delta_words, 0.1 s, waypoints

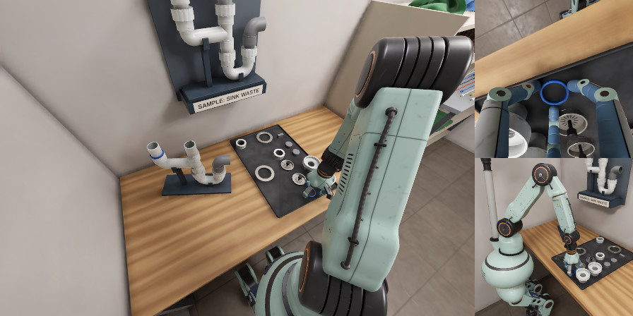R 340 690 366, -1 100 -1, -91 0 42, 51, tips 0 -33 147, 29 17 147, -29 17 146. Base. Camera 708, 0 78 63, 100 0 0

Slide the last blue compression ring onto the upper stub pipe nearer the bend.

R down 1 near 1 tipaway 0 close 5t500505500i496498500m504498500 B499500500
